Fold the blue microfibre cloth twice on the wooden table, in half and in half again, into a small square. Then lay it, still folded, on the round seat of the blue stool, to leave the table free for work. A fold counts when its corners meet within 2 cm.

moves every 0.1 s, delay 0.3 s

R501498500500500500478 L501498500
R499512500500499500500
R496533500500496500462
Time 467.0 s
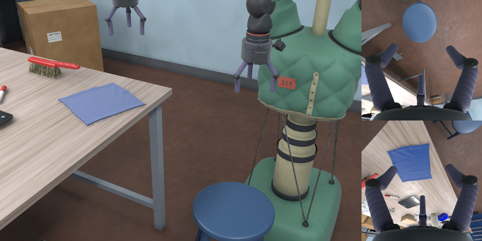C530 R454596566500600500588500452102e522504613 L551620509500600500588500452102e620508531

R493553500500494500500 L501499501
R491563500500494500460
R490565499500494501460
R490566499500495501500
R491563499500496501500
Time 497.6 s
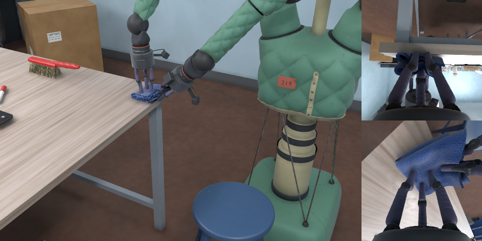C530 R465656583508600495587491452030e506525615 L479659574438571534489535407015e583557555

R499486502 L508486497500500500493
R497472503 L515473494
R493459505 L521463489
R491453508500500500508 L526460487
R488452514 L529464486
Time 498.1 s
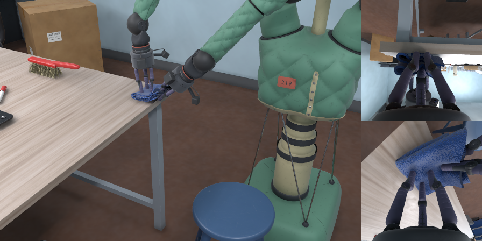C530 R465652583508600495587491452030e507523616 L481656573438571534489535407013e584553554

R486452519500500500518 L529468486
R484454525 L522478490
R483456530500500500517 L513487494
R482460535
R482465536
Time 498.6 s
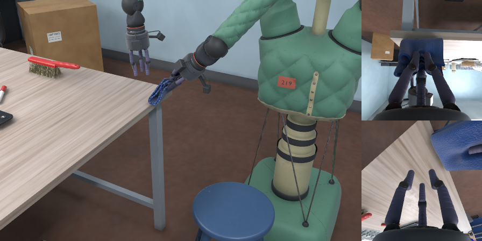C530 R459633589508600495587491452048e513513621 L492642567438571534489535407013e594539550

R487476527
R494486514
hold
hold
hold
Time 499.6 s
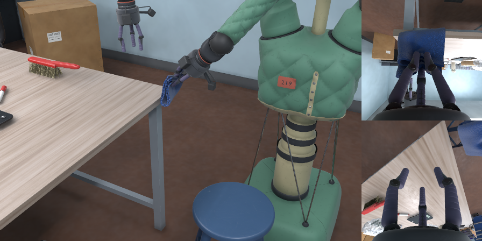C530 R453621601508600495587491452061e516509626 L493641567438571534489535407013e595538549

hold
hold
hold
hold
hold
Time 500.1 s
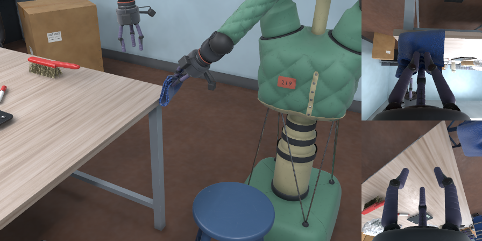C530 R453621601508600495587491452061e516509626 L493641567438571534489535407013e595538549

hold
hold
hold
hold
hold
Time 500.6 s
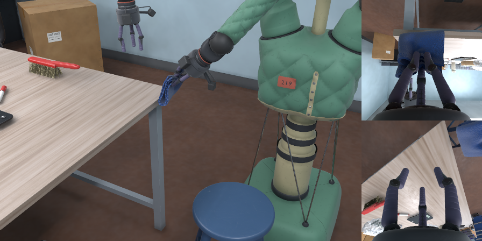C530 R453621601508600495587491452061e516509626 L493641567438571534489535407013e595538549

hold
L515502482500500499500
L528507463499500498500
L538512449499500498500
L541517445499500498500
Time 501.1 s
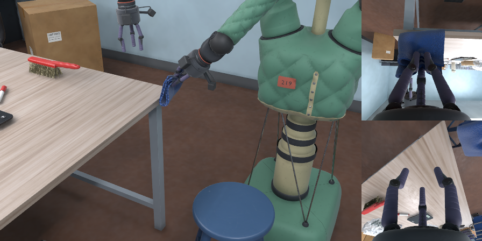C530 R453621601508600495587491452061e516509626 L493641566438571534489535407013e595538548

L541523447498500497500e516508463
L539528449498500497500e513511462
L536534451498500496500e510518464
L534540453498499496500
L531546457
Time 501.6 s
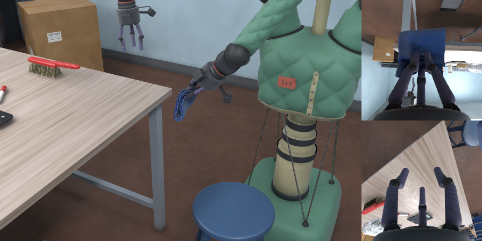C530 R453621601508600495587491452061e516509626 L509649544441573533490534406013e604539533

L529550460498499497500
L526554464498500497500
L524557467498500497500
L522559472498500498500
L522562477
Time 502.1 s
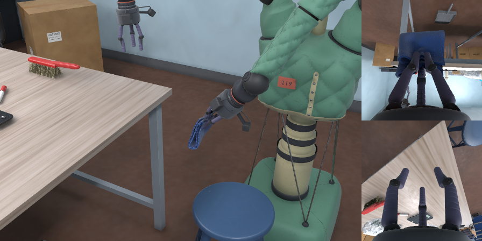C530 R453621601508600495587491452061e516509626 L522669525444577531492533406013e608553521

L519564482
L517566487
L515567492499499499500
L515565493
L519558491500499501500
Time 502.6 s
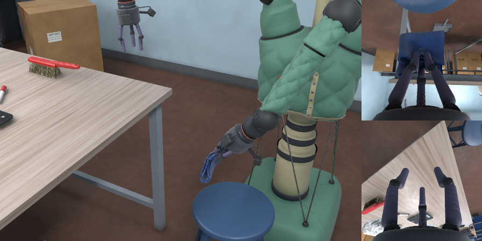C530 R453621601508600495587491452061e516509626 L529693516446578531492532406013e610576514

L524549488501500504500
L530540484502500506500
L534534482503500507500
L535530482504499507500
L534526482503499507500
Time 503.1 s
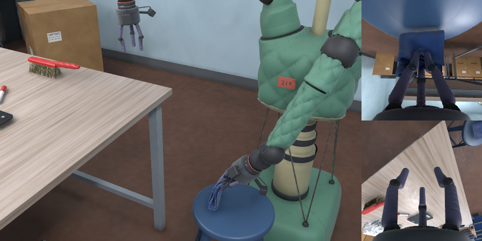C530 R453621601508600495587491452061e516509626 L537719512444577531492533406013e615600513

L532519484502500505500
L528511486501500503523
L519504490
L510501495
hold
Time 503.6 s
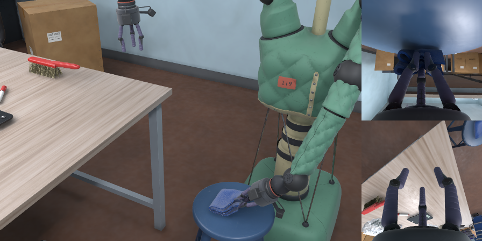C530 R453621601508600495587491452061e516509626 L550730504437570535489536407013e626614511

hold
hold
hold
hold
hold
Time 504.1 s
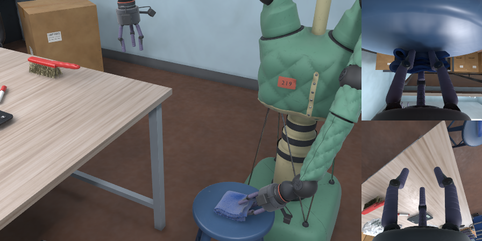C530 R453621601508600495587491452061e516509626 L554732502437569535489536407036e628615511

L510487495500500500508
L519475490500500500517
L526462486
L526454488499500498525e518447478
L526448490498501496500e516440479
L525444493496501493531e513431482
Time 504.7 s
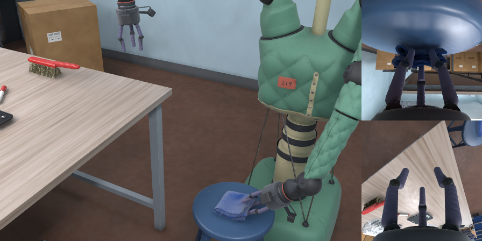C530 R453621601508600495587491452061e516509626 L559725500437570534489536407036e632607507

L523442497495501490500
L521440500494500488528
L518439503493500486500
L515442505493501485500
L509458505494501489500
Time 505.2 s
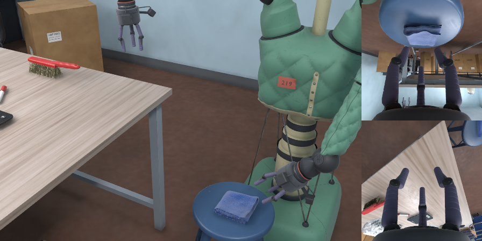C530 R453621601508600495587491452061e516509626 L568703497445578530493531405071e637579501

hold
L502491502
hold
hold
hold
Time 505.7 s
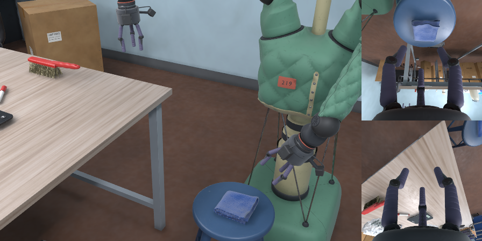C530 R453621601508600495587491452061e516509626 L572688498456587524496524403071e637559502

hold
hold
hold
hold
hold
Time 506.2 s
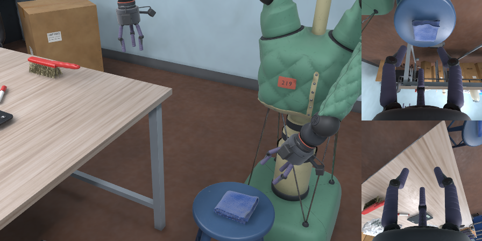C530 R453621601508600495587491452061e516509626 L572688498456587524496525403071e637558502

hold
hold
hold
hold
hold
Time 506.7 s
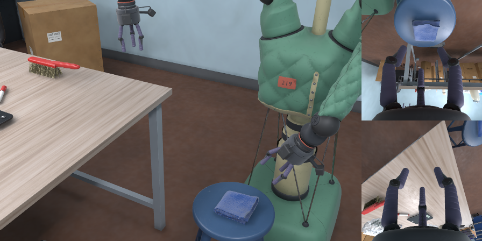C530 R453621601508600495587491452061e516509626 L572688498456587524496525403071e637558502

done
